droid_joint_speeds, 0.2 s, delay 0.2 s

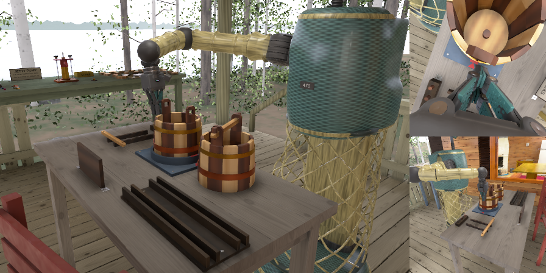R joints 106 75 72 115 -80 -81 -57, 624 -401 948, -2 16 -99, 100 10 0, 0. Torso joints 624. Base. Camera 1326 688 1271, -63 -71 -32, -75 66 1

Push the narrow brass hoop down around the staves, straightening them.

[-0.03, -0.01, -0.04, -0.01, -0.03, 0.05, -0.01, 1.00, 0.000, 0.000, 0.000, 0.00]
